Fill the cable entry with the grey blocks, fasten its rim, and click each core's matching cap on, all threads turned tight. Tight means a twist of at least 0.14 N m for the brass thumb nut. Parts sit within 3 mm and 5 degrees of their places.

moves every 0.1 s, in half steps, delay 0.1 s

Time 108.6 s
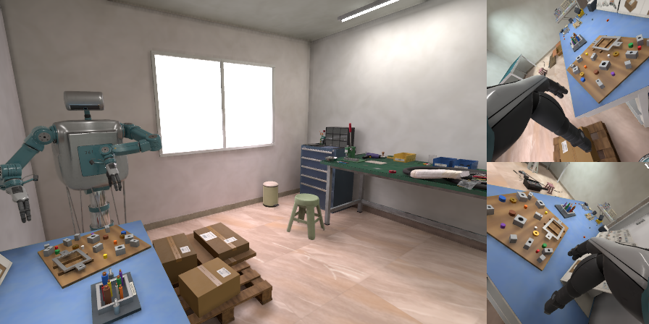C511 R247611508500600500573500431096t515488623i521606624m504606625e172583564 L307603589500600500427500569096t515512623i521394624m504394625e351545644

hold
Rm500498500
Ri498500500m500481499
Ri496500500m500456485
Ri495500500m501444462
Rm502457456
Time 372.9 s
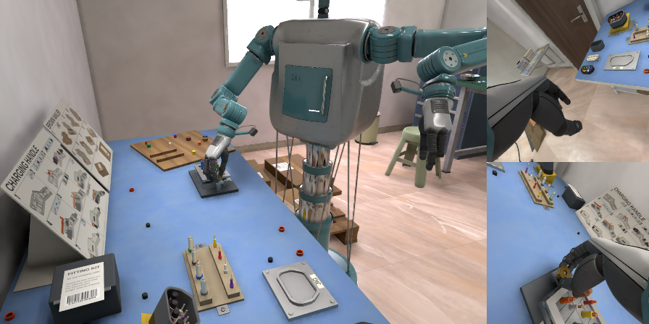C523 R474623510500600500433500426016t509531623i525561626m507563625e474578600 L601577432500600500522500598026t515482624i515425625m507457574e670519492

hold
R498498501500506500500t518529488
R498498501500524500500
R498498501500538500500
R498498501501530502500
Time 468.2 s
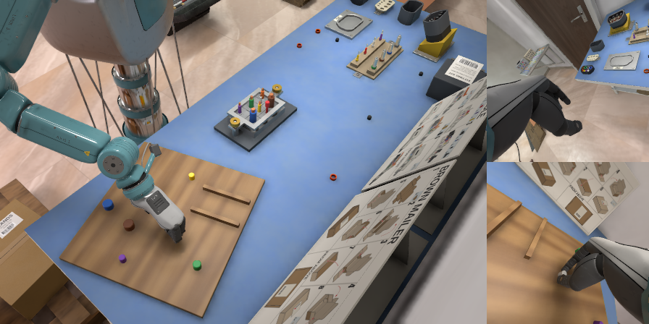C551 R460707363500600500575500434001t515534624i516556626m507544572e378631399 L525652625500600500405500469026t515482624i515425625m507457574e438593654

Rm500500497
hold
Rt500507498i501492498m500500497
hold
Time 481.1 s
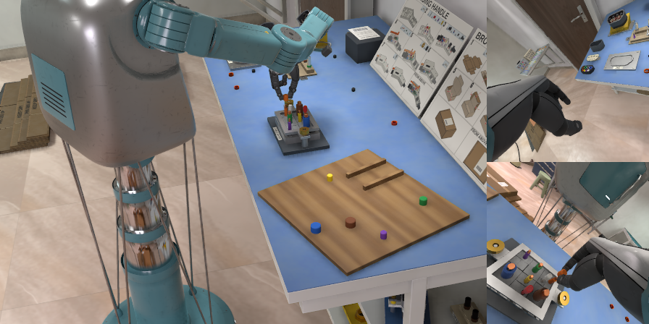C531 R514710681499600499401499483002t515533625i516558626m506543567e513652626 L402676787500600500464500407026t515482624i515425625m507457574e325617738

hold
hold
hold
hold
hold
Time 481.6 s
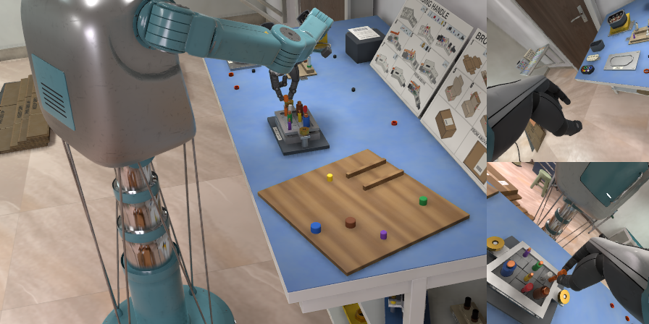C531 R515711681500600500401500483002t515533625i516558626m506543567e512653626 L402675787500600500464500407026t515482624i515425625m507457574e325617738

R500502503499500501500
R498504504497500500500
R498510504
R499516501
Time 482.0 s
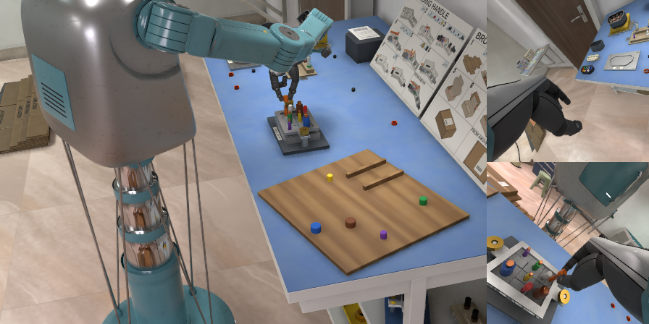C531 R514712682500600499401500483002t515533625i516558626m506543567e512652627 L402676787500600500464500407026t515482624i515425625m507457574e325617738

R500518500
R500518500
R500518500
R500516500
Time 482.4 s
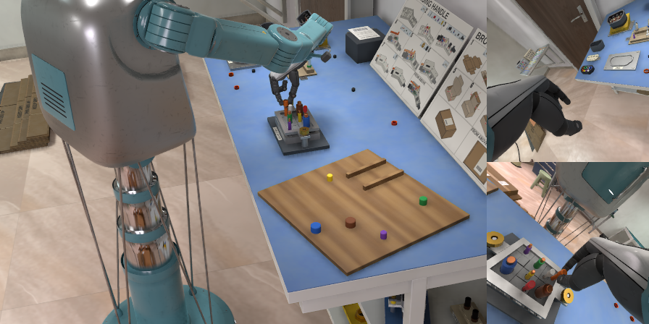C531 R514715682500600499401500483002t515534625i516558626m506543567e510653628 L402675787500600500464500407026t515482624i515425625m507457574e325617738

R500510500
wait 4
R500502500t501504499i501496499
Rt499500500i500499500
R500500500t500499500i500501500
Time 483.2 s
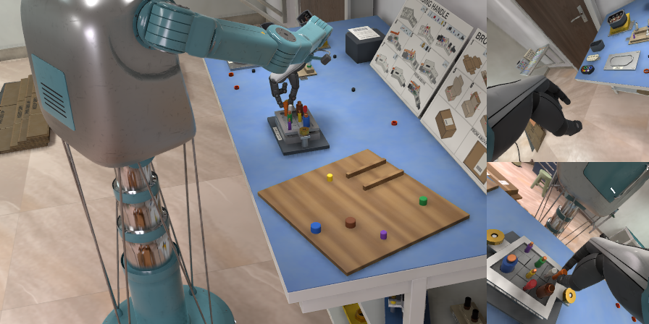C531 R514717682500600499401500483002t516534625i516558626m506543567e510654629 L402675787500600500464500407026t515482624i515425625m507457574e325617738

R500498500t500498500i500502500
R500490500t500498500i500502500
R501480499501500501500t500497500i499503500
R501474499t500493500i499509499m500500502
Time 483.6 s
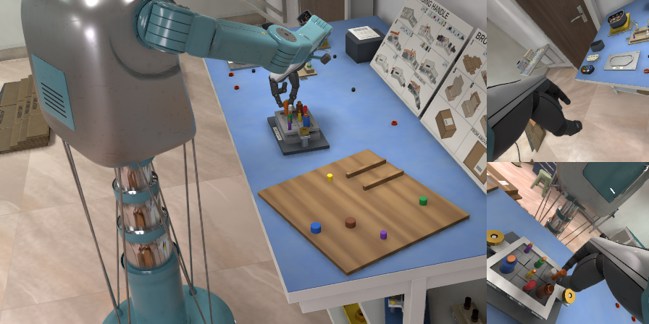C531 R514716682500600499401500483005t515531625i516560627m506543567e510654629 L402676787500600500464500407026t515482624i515425625m507457574e325617738

R502474496503500500500t500495500i499507499
R507474481501504499500t500498499m500500502
R514478455500512500500t500501500m500500502
R524492419499530501500t500501500m500500502
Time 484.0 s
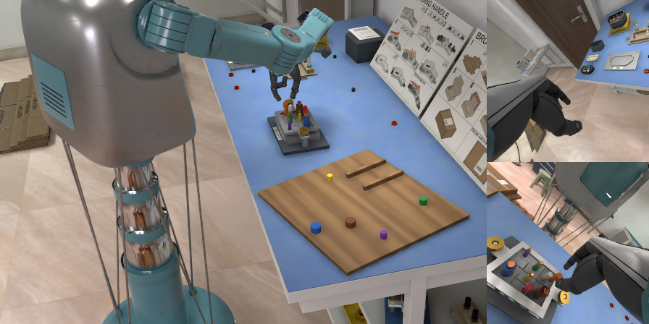C531 R515710680500600500401500484014t515526625i515567626m506543569e513653624 L402676787500600500464500407026t515482624i515425625m507457574e325617738

R534506386500546500500m500500502e536520346
R539514367501560501500i500499500m500500502e523514323
R539516365501570501500m500500502e504502319
R539516365499576501500m500500502
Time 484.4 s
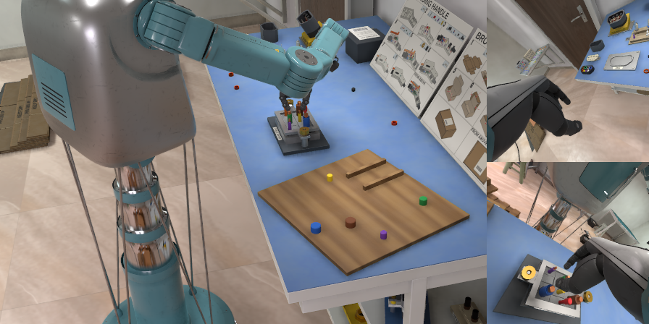C531 R522710658500600500401500515013t515527625i515567626m506543571e520657594 L402675787500600500464500407026t515482624i515425625m507457574e325617738

R539516365499576501500m500500502
R541518363500576500500m500500502
R541518363500572500500
R539520370500564500500
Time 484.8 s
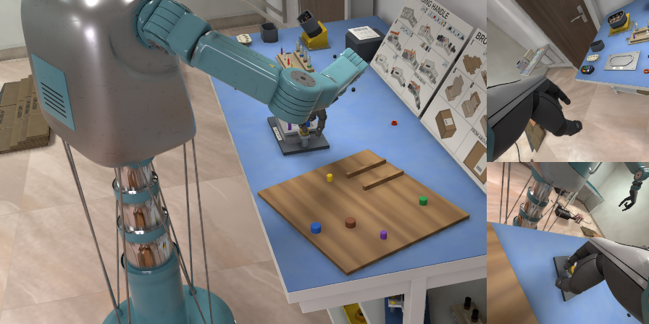C531 R530714630500600500425500566013t515527625i515566626m506543573e515651558 L402676787500600500464500407026t515482624i515425625m507457574e325617738

R537524383500552500500
R527534419500534500500
R513542458500520500500
R504532486
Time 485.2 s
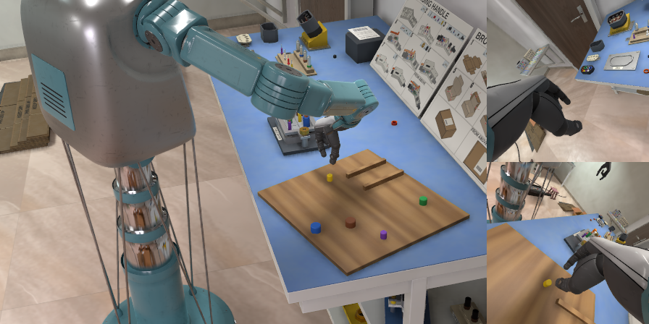C531 R537719606500600500455500590013t515527625i515566626m506543574e508639541 L402675787500600500464500407026t515482624i515425625m507457574e325617738

R500512497499502499500
hold
hold
hold
